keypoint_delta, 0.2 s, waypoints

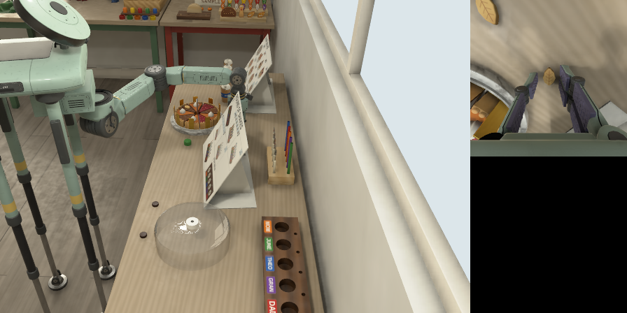R 30 1023 1739, 0 100 0, 65 0 -76, 36. Base. Camera 1045, 1 57 82, 100 -2 0

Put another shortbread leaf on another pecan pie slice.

R500501500513499486488499514 B500500500
